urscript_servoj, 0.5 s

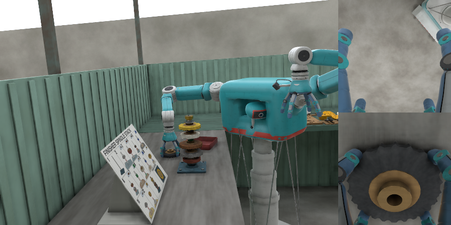R joints 60 78 -74 116 80 -72 -37, 395 -350 794, 1 0 -100, 0 100 0, 106, tips 0 -60 124, 60 0 124, 0 59 124, -59 0 124. L joints 126 103 -100 120 -62 99 -49, 330 395 1091, 0 0 -100, 0 -100 0, 126, tips 0 73 123, 73 0 123, 0 -73 123, -73 0 123. Torso joints 386. Base. Camera 1423 980 1324, -61 -78 -17, -78 62 -7
servoj([1.0452, 1.3545, -1.2842, 2.0271, 1.4046, -1.2485, -0.6467]) # right
rq_move(40) # right
set_thumb([0.000, -0.060, 0.124]) # right
set_index([0.060, 0.000, 0.124]) # right
set_middle([0.000, 0.059, 0.124]) # right
set_ring([-0.059, 0.000, 0.124]) # right
servoj([2.2051, 1.7921, -1.7398, 2.0889, -1.0735, 1.7197, -0.8613]) # left
rq_move(0) # left
set_thumb([0.000, 0.073, 0.123]) # left
set_index([0.073, 0.000, 0.123]) # left
set_middle([0.000, -0.073, 0.123]) # left
set_ring([-0.073, 0.000, 0.123]) # left
set_torso([0.386])
set_base([0.000, 0.000, 0.0000])

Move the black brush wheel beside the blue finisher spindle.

servoj([1.0539, 1.3649, -1.2760, 2.0374, 1.4191, -1.2603, -0.6468]) # right
rq_move(13) # right
set_thumb([0.000, -0.070, 0.124]) # right
set_index([0.068, 0.000, 0.123]) # right
set_middle([0.000, 0.068, 0.123]) # right
set_ring([-0.069, 0.000, 0.123]) # right
set_base([0.000, 0.000, -0.0005])
